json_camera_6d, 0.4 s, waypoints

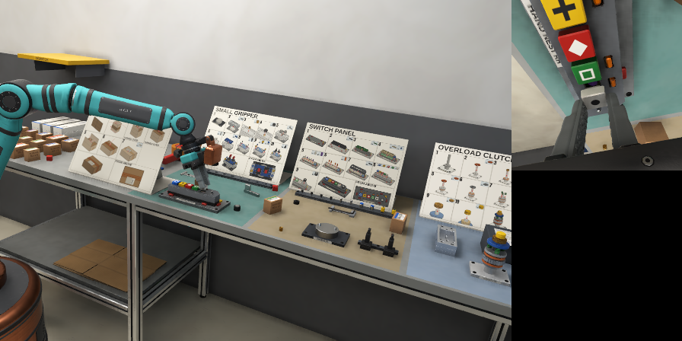R -185 47 1446, 31 94 13, 41 -26 88, 23. Base. Camera 601, 9 -94 -32
{"arm": {"position": [-0.185, 0.047, 1.446], "rotation": [-0.856, 0.223, 0.466, 0.410, -0.255, 0.875], "gripper": 0.023}, "base": [0.000, 0.000, 0.000]}

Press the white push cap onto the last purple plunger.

{"arm": {"position": [-0.186, 0.052, 1.447], "rotation": [-0.856, 0.223, 0.466, 0.410, -0.255, 0.876], "gripper": 0.000}, "base": [0.000, 0.000, 0.000]}
